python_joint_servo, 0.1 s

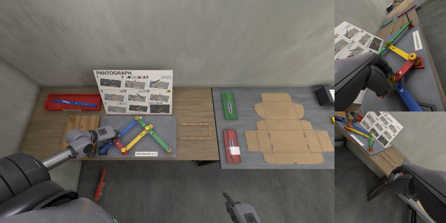R joints -38 27 131 41 -57 -34, 251 -269 166, 0 0 -100, 70 71 0, 0, tips 33 78 95, 26 110 121, 5 40 64, -11 37 59, -27 36 54. L joints -46 35 104 50 -22 -32, 187 397 47, 0 1 -100, -91 41 0, 17, tips 15 -31 124, 22 -63 125, 5 -62 125, -12 -42 56, -28 -39 51. Torso joints 623. Base. Head 35 68. Camera 207 33 939, 31 22 -93, 57 -82 0
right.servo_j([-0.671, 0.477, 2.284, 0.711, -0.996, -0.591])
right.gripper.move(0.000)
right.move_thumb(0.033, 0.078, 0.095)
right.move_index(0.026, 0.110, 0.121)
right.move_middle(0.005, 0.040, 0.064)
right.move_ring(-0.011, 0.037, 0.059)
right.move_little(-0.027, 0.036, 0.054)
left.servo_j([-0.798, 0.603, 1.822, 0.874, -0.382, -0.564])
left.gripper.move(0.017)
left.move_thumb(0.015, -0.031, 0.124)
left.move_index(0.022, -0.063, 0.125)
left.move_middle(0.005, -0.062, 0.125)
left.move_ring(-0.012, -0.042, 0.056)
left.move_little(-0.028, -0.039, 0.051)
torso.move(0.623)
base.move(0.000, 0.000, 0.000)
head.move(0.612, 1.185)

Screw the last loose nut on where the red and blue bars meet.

right.servo_j([-0.672, 0.481, 2.285, 0.711, -0.994, -0.588])
right.move_thumb(0.033, 0.078, 0.094)
right.move_middle(0.005, 0.040, 0.065)
left.servo_j([-0.745, 0.722, 1.791, 1.300, -0.531, -1.080])
left.gripper.move(0.002)
left.move_thumb(0.018, -0.059, 0.113)
left.move_index(0.021, -0.048, 0.120)
left.move_middle(0.005, -0.050, 0.119)
left.move_little(-0.027, -0.039, 0.051)
base.move(0.000, 0.000, 0.001)
